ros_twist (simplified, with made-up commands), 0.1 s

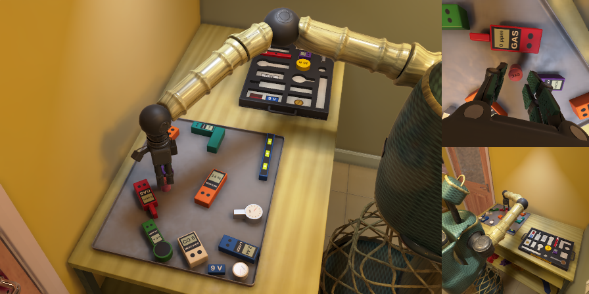R 804 235 878, 0 0 -100, 59 -80 0, 42. Base. Camera 326 936 1899, 26 -63 -73, -93 -38 0

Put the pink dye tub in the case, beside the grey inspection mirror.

twist: {linear: {x: 0.005, y: 0.001, z: -0.051}, angular: {x: 0.00, y: 0.00, z: 0.00}}
gripper: {position: 0.042}
cmd_vel: {linear: {x: 0.000, y: 0.000}, angular: {z: 0.00}}
